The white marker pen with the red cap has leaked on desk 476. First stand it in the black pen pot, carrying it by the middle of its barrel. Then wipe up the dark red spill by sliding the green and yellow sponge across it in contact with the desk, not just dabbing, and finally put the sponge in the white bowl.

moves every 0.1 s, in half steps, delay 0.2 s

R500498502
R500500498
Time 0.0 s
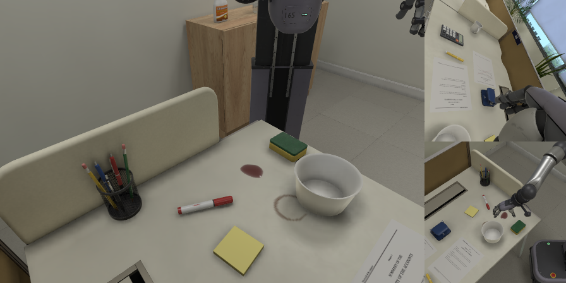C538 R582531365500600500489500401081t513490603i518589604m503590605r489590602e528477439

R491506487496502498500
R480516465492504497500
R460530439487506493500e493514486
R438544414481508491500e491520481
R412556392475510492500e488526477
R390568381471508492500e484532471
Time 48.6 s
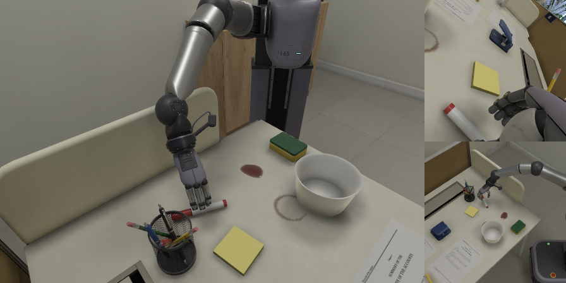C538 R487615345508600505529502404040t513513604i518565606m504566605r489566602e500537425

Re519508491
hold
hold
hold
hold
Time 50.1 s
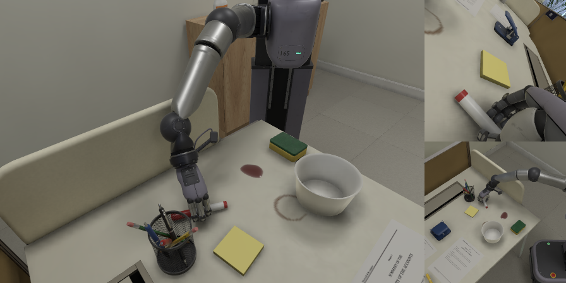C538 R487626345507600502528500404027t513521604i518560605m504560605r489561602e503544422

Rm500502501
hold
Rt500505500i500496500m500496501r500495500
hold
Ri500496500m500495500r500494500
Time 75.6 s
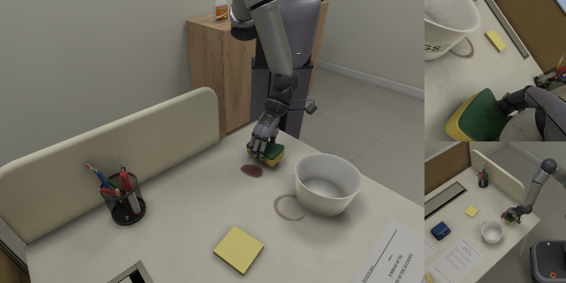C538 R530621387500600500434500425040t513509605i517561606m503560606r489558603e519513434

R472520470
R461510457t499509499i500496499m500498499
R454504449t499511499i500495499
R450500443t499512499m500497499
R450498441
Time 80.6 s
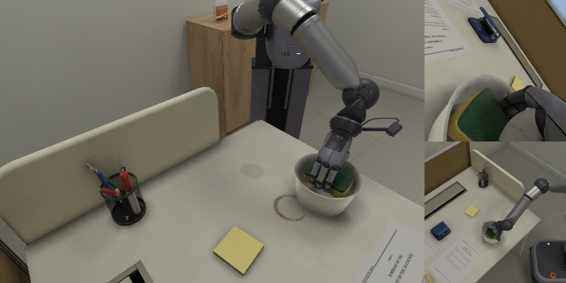C538 R560616352500600499434499425045t513507605i517565606m503563606r489563602e537534423

R500526502t500503500i500499500m500498499r500499500
Rt500509499i500494499m500494499r500492500
Rt501516499i500490499m500492499
Rt501520497i500488498m500492498
Rr500495500
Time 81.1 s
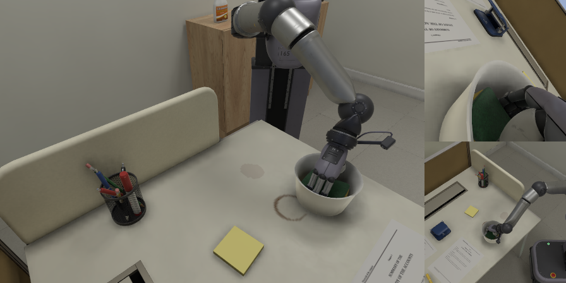C538 R560622352500600499434500425044t513509604i517566605m503565605r489564603e536539422

Rt500512498i500493499m500495499r500494500
Rt499507500i500495500r500494500
Rt499504500i500497500m500497500r501494499
Rt499504500
R500498502t499504500
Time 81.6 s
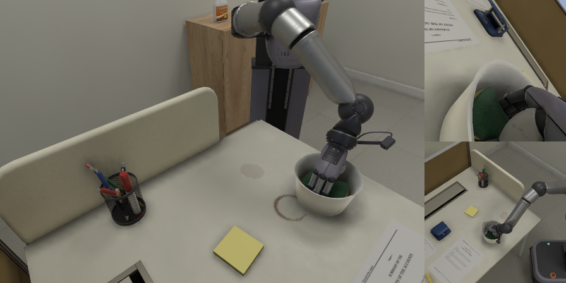C538 R560622352500600499434500425036t514513605i517562605m503561605r489560603e536539422

Rt499504500i500498500r500496499
Rm500498500
Rt499505500
Ri500498500
Rt500505500
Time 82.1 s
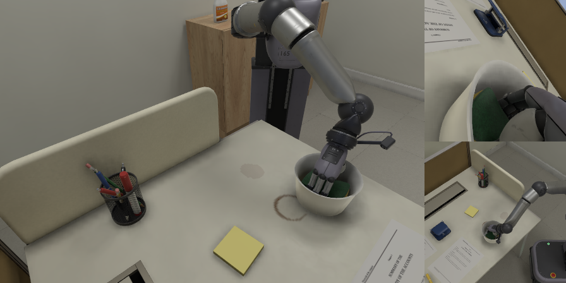C538 R560622352500600499434500425040t513509605i517563606m503561605r489559603e536538422

Rt500502500i500502500m500503500r500502500
Rt499496500i500510500m500512500r500513501
Rt499492500i500515500m500518500r501517500
Rt499493499i500514499m501516499r501516499
Rt500494499i500509499m501510499r501514498
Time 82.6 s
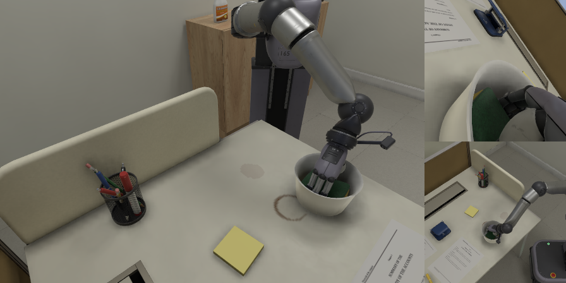C538 R560622352500600499434500425058t513502605i517573606m503572606r489571604e536538422

R500494502t500498500i500503500m500503500r500507499
R502474502r500502500
R500450502i500499500r500498500
R500422502
R500404504
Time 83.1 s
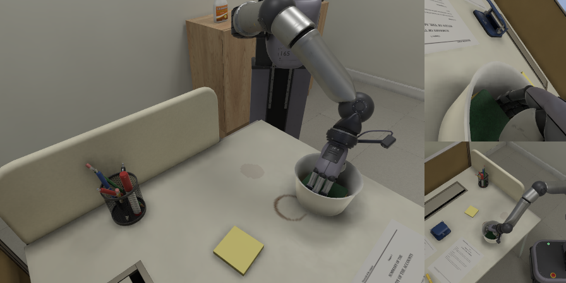C538 R560619352500600499434499425070t513498605i517581606m503581605r490582602e536537422

R500392506
R497388510t500495500i500505500m500505500r500505500
R490390525t500491499i500507500m500509500r500509500
R481390541i500507499
R474398556
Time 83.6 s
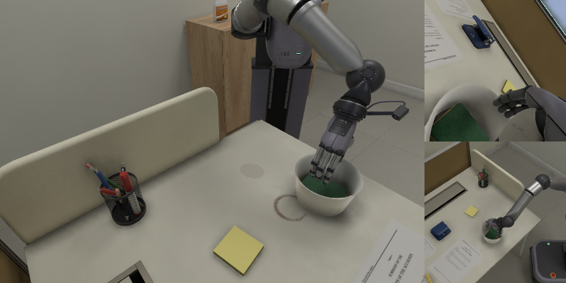C538 R559599353500600499434499425079t512494604i517585605m503585606r490585602e532525426

R470406562
R472424556e463434551
R479440546
R486464529
hold
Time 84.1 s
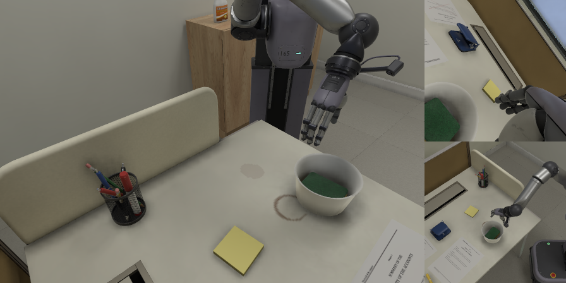C538 R554583363500600499434499425081t512490603i517589604m503589606r490589602e525512434

R498494506
hold
hold
hold
hold
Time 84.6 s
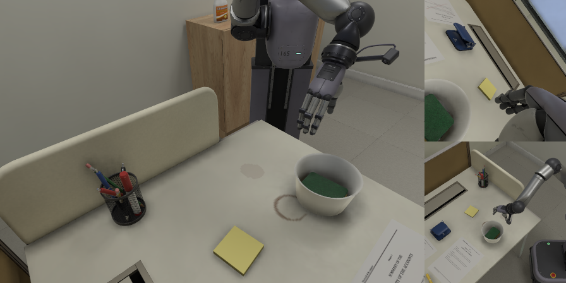C538 R553579365500600499434499425081t513490603i517589604m503589606r490589602e523508438

hold
hold
hold
hold
hold
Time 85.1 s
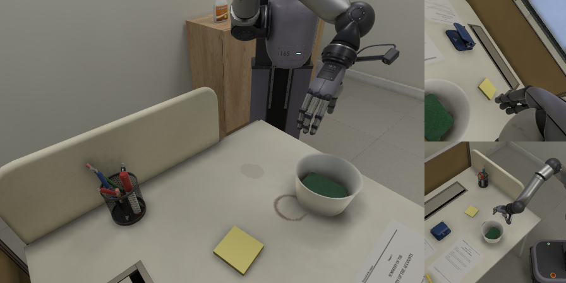C538 R553579365500600499434499425081t513490603i517589604m503589606r490589602e523508438

hold
hold
hold
hold
hold
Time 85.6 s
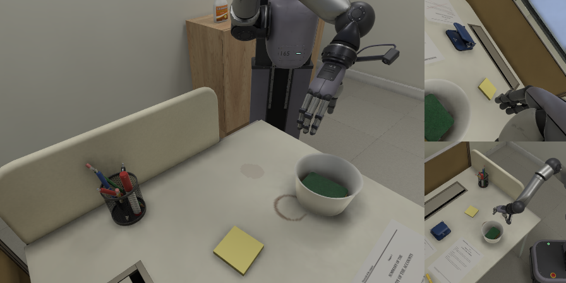C538 R553579365500600499434499425081t513490603i517589604m503589606r490589602e523508438

hold
hold
hold
hold
hold
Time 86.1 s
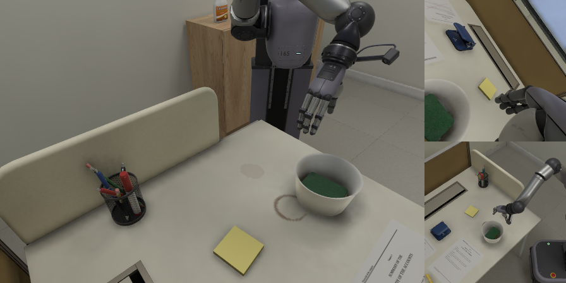C538 R553579365500600499434499425081t513490603i517589604m503589606r490589602e523508438

hold
hold
hold
hold
hold
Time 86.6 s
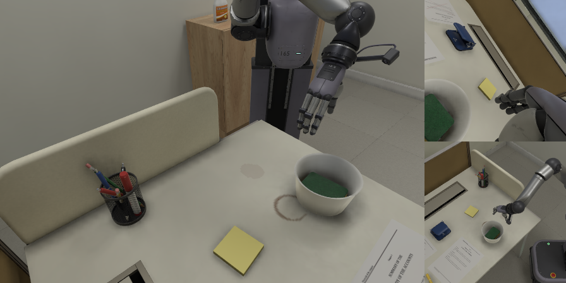C538 R553579365500600499434499425081t513490603i517589604m503589606r490589602e523508438

done
